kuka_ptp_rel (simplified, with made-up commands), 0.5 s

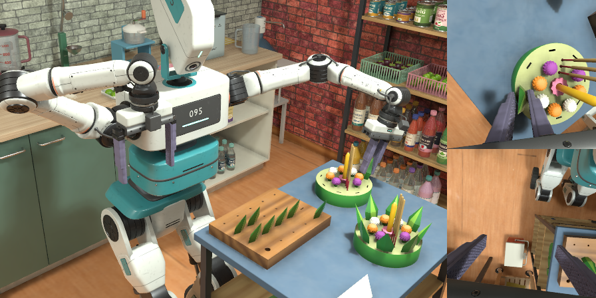R joints -12 124 49 116 -44 100 -131, 303 -277 1107, 0 0 -100, 0 100 0, 128. L joints 117 64 -123 68 -62 92 -20, 465 470 913, -9 -24 -97, -33 -91 26, 22. Torso joints 293. Base. Camera 1262 -897 1752, -66 60 -46, 66 75 3

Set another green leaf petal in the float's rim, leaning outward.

L: PTP_REL {A1 2.71, A2 -2.29, A3 1.92, A4 -5.62, A5 0.11, A6 6.35, A7 -1.57}
